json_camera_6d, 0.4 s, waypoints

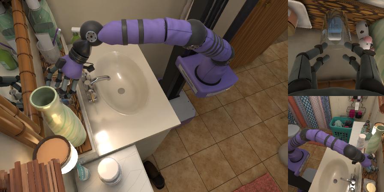R -318 -22 622, -64 68 36, 59 73 -34, 41, tips 18 -28 147, 18 29 147, -18 26 146, -18 -26 146. Camera 1629, 11 -50 -86
{"arm": {"position": [-0.318, -0.022, 0.622], "rotation": [0.498, 0.008, 0.867, 0.588, 0.732, -0.345], "gripper": 0.041, "thumb": [0.018, -0.028, 0.147], "index": [0.018, 0.029, 0.147], "middle": [-0.018, 0.026, 0.146], "ring": [-0.018, -0.026, 0.146]}}

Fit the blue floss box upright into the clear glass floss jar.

{"arm": {"position": [-0.299, -0.041, 0.606], "rotation": [0.499, 0.009, 0.866, 0.587, 0.732, -0.346], "gripper": 0.076, "thumb": [0.018, -0.047, 0.147], "index": [0.018, 0.047, 0.147], "middle": [-0.018, 0.047, 0.147], "ring": [-0.018, -0.048, 0.147]}}
